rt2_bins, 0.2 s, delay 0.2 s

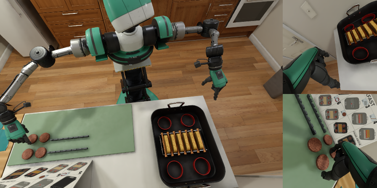R 414 -713 54, 9 -18 -98, 93 36 2, 45, tips 15 5 124, 15 87 125, 6 44 74, -10 40 66, -21 39 60. L 468 351 200, 0 0 -100, -98 -17 0, 63, tips 15 7 124, 15 -100 126, 6 -43 74, -10 -41 66, -21 -39 59. Base. Camera 763 -100 846, -50 11 -86, 25 97 -2

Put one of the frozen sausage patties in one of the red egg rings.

0 128 128 121 128 128 128 136 128 128 128 128 128 128 128 128 128 128 128 128 128 128 128 128 128 128 128 128 128 89 128 128 128 128 128 128 128 128 128 128 128 128 128 128 128 128 128 128
